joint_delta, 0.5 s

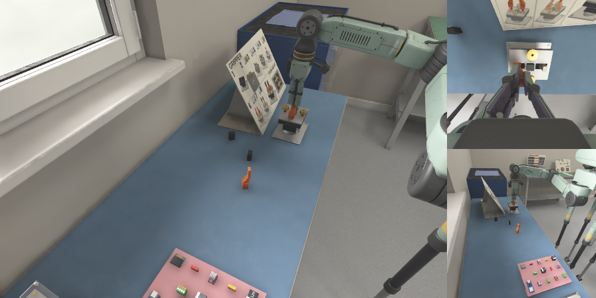R joints 90 101 -81 97 102 -97 4, 620 -331 155, 1 0 -100, 10 -100 0, 7. Torso joints 617. Base. Camera 405 480 627, 41 -63 -66, -85 -53 -2

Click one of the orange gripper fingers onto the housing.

R502496487505496514500493 T501 B500500500
